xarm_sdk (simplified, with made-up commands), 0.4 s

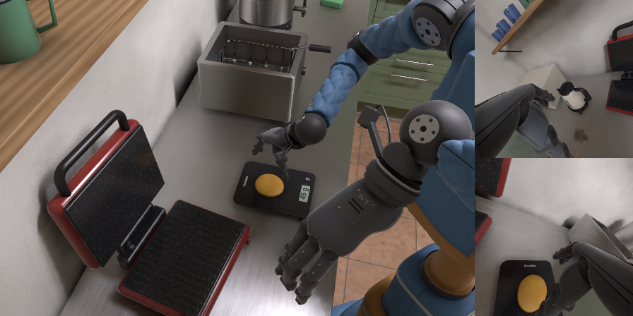R 250 -454 126, 0 0 -100, 11 -99 0, 96, tips 17 -13 122, 29 106 123, 6 107 125, -13 40 67. L 476 -17 475, 0 0 -100, -100 0 0, 96, tips 17 13 122, 29 -106 123, 6 -107 125, -18 -107 121. Camera 728 185 991, -34 -59 -73, -87 50 0
right.set_servo_cartesian([250.4, -453.8, 125.8, -179.9, 0.0, 6.1])
right.set_gripper_position(850)
right.move_thumb(16.8, -12.9, 121.9)
right.move_index(29.1, 106.0, 123.5)
right.move_middle(5.6, 107.0, 124.6)
right.move_ring(-13.1, 39.9, 67.0)
left.set_servo_cartesian([475.8, -16.8, 474.6, 179.9, 0.1, -89.9])
left.set_gripper_position(850)
left.move_thumb(16.8, 12.6, 122.0)
left.move_index(29.1, -105.9, 123.5)
left.move_middle(5.6, -106.9, 124.6)
left.move_ring(-18.0, -107.0, 121.0)

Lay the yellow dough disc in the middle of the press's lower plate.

right.set_servo_cartesian([250.6, -453.8, 100.9, -180.0, -0.1, 6.1])
right.move_thumb(16.8, -12.7, 121.9)
right.move_ring(-12.9, 39.9, 66.9)
left.set_servo_cartesian([475.7, -16.8, 449.8, 179.9, 0.1, -89.9])
